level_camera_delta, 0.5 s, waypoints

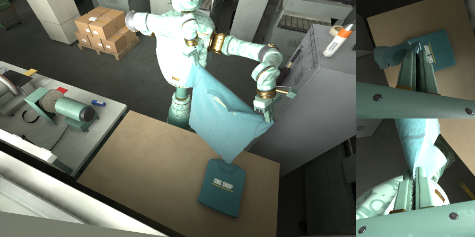R 109 568 793, 25 97 0, -78 20 -59, 3. L 401 571 414, 36 87 -34, -78 8 -62, 3. Base. Camera 1283, 2 81 58, 100 -2 0

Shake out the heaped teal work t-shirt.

R501500500500500500501 L501500500500500500497 B486535456
